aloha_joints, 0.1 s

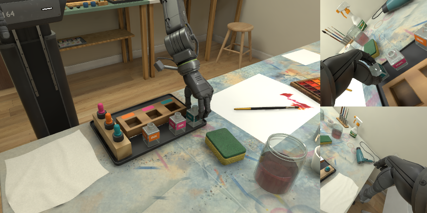R joints 126 38 -112 100 85 -68 63, 570 -141 347, 0 0 -100, 100 0 0, 81, tips 13 -10 103, 18 89 104, 3 90 105, -11 90 102, -24 88 86. L joints 86 41 -114 75 62 -34 52, 650 247 46, 0 0 -100, -100 8 0, 33, tips 13 -16 105, 20 -62 105, 6 -62 106, -8 -34 55, -18 -33 50. Torso joints 670. Base. Camera 1001 -169 442, -64 52 -57, 63 77 -1
[1.508, 0.710, -1.997, 1.317, 1.079, -0.600, 0.914, 0.41, 0.013, -0.016, 0.105, 0.020, -0.062, 0.105, 0.006, -0.062, 0.106, -0.008, -0.034, 0.055, -0.018, -0.033, 0.050, 2.203, 0.671, -1.949, 1.748, 1.486, -1.192, 1.095, 1.00, 0.013, -0.010, 0.103, 0.018, 0.089, 0.104, 0.003, 0.090, 0.105, -0.011, 0.090, 0.102, -0.024, 0.088, 0.086, 0.670, 0.000, 0.000, 0.000]

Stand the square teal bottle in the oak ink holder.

[1.518, 0.717, -1.996, 1.329, 1.085, -0.609, 0.910, 0.21, 0.014, -0.033, 0.101, 0.019, -0.055, 0.104, 0.004, -0.055, 0.103, -0.008, -0.034, 0.052, -0.018, -0.033, 0.048, 2.203, 0.672, -1.949, 1.748, 1.486, -1.192, 1.095, 1.00, 0.013, -0.010, 0.103, 0.018, 0.089, 0.104, 0.003, 0.090, 0.105, -0.011, 0.090, 0.102, -0.024, 0.088, 0.086, 0.670, 0.000, 0.000, 0.000]
